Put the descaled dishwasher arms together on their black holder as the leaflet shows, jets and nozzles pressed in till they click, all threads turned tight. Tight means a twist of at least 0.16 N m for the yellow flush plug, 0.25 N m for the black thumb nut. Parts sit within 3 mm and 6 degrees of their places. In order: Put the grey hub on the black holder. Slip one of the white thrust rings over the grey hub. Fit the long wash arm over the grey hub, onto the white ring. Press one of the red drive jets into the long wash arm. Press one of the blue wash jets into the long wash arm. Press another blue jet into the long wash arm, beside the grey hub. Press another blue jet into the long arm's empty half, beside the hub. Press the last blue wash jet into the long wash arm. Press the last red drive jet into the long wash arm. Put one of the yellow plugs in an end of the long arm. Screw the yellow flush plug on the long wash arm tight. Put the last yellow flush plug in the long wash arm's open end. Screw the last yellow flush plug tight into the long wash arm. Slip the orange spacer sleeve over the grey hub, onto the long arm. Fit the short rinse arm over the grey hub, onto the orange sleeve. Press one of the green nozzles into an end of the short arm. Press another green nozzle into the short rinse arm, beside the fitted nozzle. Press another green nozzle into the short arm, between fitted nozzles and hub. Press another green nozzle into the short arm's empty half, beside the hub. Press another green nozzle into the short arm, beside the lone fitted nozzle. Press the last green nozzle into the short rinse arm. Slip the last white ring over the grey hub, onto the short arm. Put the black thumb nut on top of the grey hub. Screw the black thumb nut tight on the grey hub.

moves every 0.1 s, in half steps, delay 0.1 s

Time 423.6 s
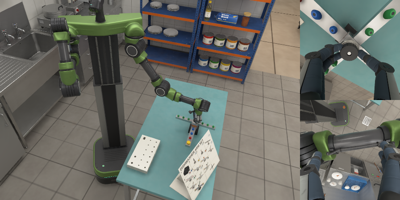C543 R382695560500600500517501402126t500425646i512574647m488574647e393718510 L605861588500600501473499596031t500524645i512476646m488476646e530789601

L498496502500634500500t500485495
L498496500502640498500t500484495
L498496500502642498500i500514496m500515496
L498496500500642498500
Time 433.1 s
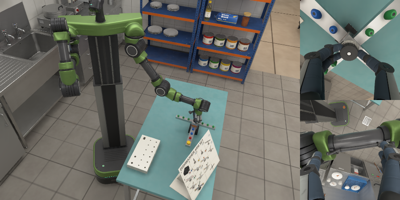C543 R382695560500600500517500402126t500425646i512574647m488574647e393718510 L605861589500600501468499595031t500524645i512476646m488475646e531789601

L498496502500508500500t500479492i500517495m500520494
L498496502500546500500t500477491i500518494m500521493
L498496502500586500500i500519494
L498496502500604500500
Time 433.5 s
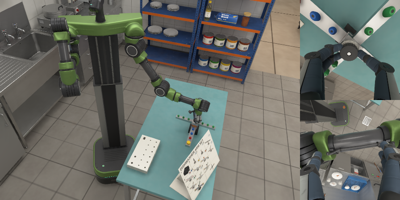C543 R382695560500600500517501402126t500425646i512574647m488574647e393718510 L605861589500600500479500598031t500524644i512476646m488475646e530789602

L498496502500600500500
L500496502500590500500
L500496500500584498500
L500496500500580498500
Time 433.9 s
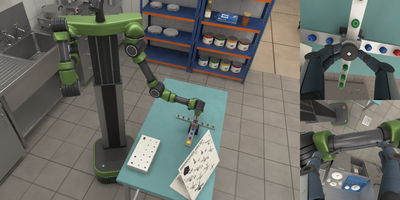C543 R382695560500600500517501402126t500425646i512574647m488574647e393718510 L606861589499600500533500594031t500524644i512476646m488475646e521795604

L498496500500580498500
L498496500500578498500
L498496500500580498500
L500496500500580498500
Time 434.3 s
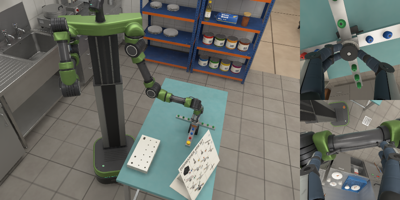C543 R382695560500600500517500402126t500425646i512574647m488574647e393718510 L606861589500600500570500571031t500524644i512476646m488475646e514799607

L500496500500580498500
L498496500500580498500
L498496500500576498500
L498496500500564498500
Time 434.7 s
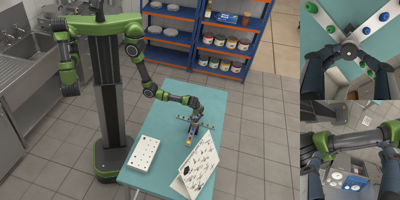C543 R382695560500600500517501402126t500425646i512574647m488574647e393718510 L606861588500600500592500540031t500524644i512476646m488476646e508802610

L498496502500548498500
L498496504500536500500i500520493m500517494
L498496504500530500500
L498496504500528500500
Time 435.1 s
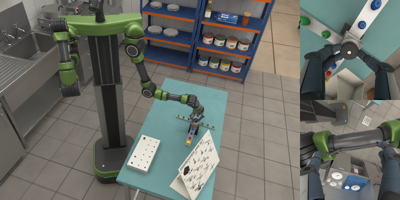C543 R382695560500600501517501402126t500425646i512574647m488574647e393718510 L606861588500600500600500509029t500523644i512475646m488478646e506803612

L498496504500528500500
L498498502500494500500
hold
hold
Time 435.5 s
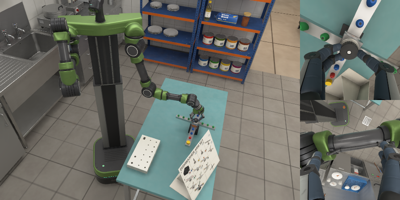C543 R382695560500600500517501402126t500425646i512574647m488574647e393718510 L606861588500600500600500503029t500523644i512475646m488478646e505803613

hold
hold
L498498504500492500500
L498498504500486500500
